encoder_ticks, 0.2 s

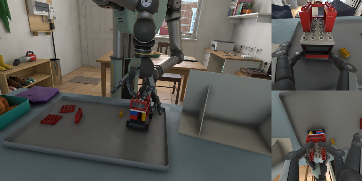R joints 98 48 -114 97 -72 3 -84, 528 -310 161, -1 -1 -100, -74 -67 2, 8, tips 0 -15 142, 23 98 133, 0 10 143, -23 98 133. L joints 16 9 -76 88 19 -27 107, 452 -222 48, 62 -65 -44, -74 -66 -7, 58, tips 0 40 145, 23 -77 145, 0 -36 147, -23 -78 145. Torso joints 786. Base. Camera 984 -638 410, -76 52 -38, 54 84 6
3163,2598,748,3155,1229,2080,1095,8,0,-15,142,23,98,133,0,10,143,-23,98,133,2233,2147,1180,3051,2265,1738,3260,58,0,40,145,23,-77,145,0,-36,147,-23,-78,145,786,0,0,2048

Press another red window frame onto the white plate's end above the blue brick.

3172,2594,735,3155,1234,2085,1097,27,0,-24,145,23,103,129,0,21,147,-23,102,129,2232,2144,1178,3044,2268,1741,3258,43,0,21,141,23,-78,145,0,-7,139,-23,-78,145,788,0,0,2048
